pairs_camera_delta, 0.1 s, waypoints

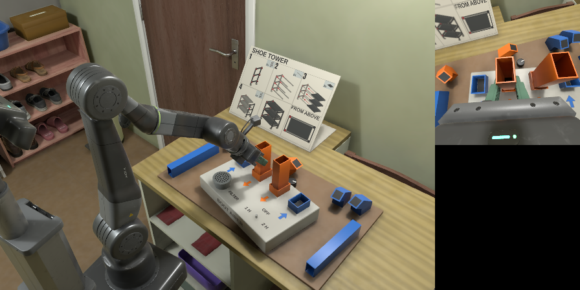R 135 44 1231, 56 35 75, 58 49 -65, 29. Base. Camera 956, -5 -78 -62

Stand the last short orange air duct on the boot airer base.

position x=+0 y=+1 z=+1 rotation rx=+0.1 ry=-0.2 rz=+0.4 grip=+14 | base forward=+0 left=+0 turn_left=+0.0
